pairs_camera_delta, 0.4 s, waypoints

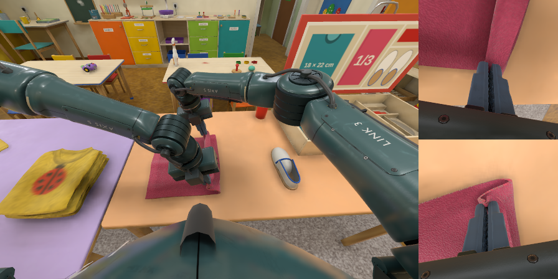R -22 -31 581, 28 63 73, 96 -24 -15, 3. L -10 116 434, 28 59 76, 96 -25 -16, 3. Base. Head -3 45. Camera 447, 0 -71 -71

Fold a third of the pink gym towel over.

R: position x=-16 y=+15 z=+13 rotation rx=+0.8 ry=+2.3 rz=-2.9 grip=-3 | L: position x=-17 y=+14 z=+13 rotation rx=+0.1 ry=+2.6 rz=-2.6 grip=-3 | base forward=+0 left=+0 turn_left=+0.0 | head pan=+0.1 tilt=+0.0
